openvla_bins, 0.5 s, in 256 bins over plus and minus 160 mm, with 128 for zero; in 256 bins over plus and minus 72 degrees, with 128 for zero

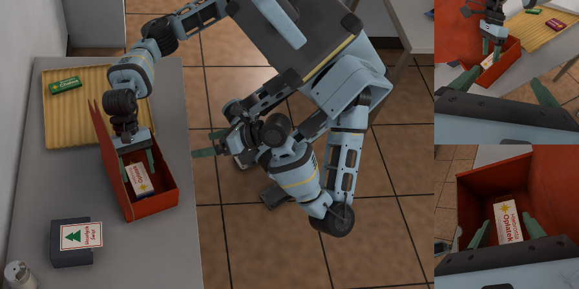R -221 80 1338, 18 92 33, -90 29 -31, 67. L -33 0 1305, -87 18 45, 36 -40 84, 110. Base. Camera 1221, 11 -56 -82

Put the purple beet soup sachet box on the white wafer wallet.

116 56 111 126 138 143 157 128 128 128 128 128 128 255 128 128 128
